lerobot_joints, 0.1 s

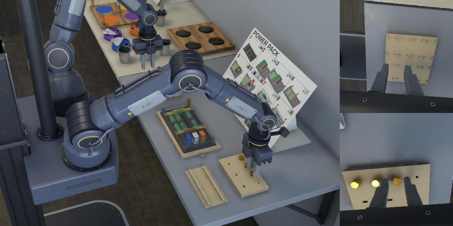R joints 6 52 -14 73 -11 51 -7, 565 -336 43, -1 0 -100, -1 -100 0, 28. L joints -9 25 -19 112 -18 42 94, 414 265 117, 0 0 -100, 100 -2 0, 28. Torso joints 527. Base. Camera -120 -1261 1169, 30 72 -63, 93 -37 2
{"right_j1.pos": 6.4, "right_j2.pos": 51.8, "right_j3.pos": -14.0, "right_j4.pos": 73.3, "right_j5.pos": -11.0, "right_j6.pos": 51.2, "right_j7.pos": -7.4, "right_grip.pos": 25, "left_j1.pos": -9.4, "left_j2.pos": 25.4, "left_j3.pos": -19.2, "left_j4.pos": 112.3, "left_j5.pos": -17.8, "left_j6.pos": 42.0, "left_j7.pos": 94.3, "left_grip.pos": 25, "t1.pos": 526.5, "forward.pos": 0.0, "left.pos": 0.0, "turn_left.pos": 0.0}

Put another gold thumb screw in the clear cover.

{"right_j1.pos": 7.0, "right_j2.pos": 53.0, "right_j3.pos": -14.0, "right_j4.pos": 73.2, "right_j5.pos": -11.0, "right_j6.pos": 49.9, "right_j7.pos": -7.4, "right_grip.pos": 0, "left_j1.pos": -9.4, "left_j2.pos": 25.4, "left_j3.pos": -19.2, "left_j4.pos": 112.3, "left_j5.pos": -17.8, "left_j6.pos": 42.0, "left_j7.pos": 94.3, "left_grip.pos": 25, "t1.pos": 526.6, "forward.pos": 0.1, "left.pos": -0.2, "turn_left.pos": 0.0}
